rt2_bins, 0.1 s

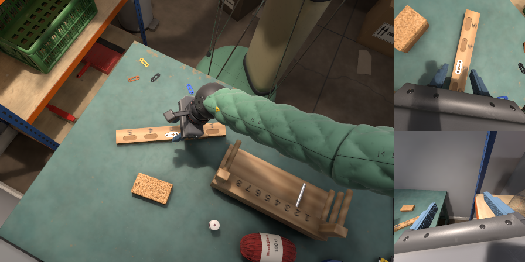R 805 77 446, 55 77 -33, 83 -51 21, 110. L 456 471 69, 45 -5 -89, -12 -99 0, 52. Camera 498 750 867, -12 -31 -94, -97 23 5

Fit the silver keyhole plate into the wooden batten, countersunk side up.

0 128 128 128 128 128 128 0 120 129 140 128 128 128 66
